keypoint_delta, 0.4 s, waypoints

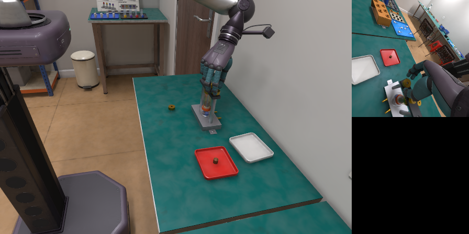R 143 326 611, 0 100 2, -60 2 -80, 32, tips 15 23 124, 24 70 126, 7 70 125, -10 40 66, -21 39 59. Base. Camera 485, 3 59 81, 100 -5 0

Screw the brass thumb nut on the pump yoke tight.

R499498502447501507554499485t500500500i500500500m500500500r500500500l499500500 B500500500
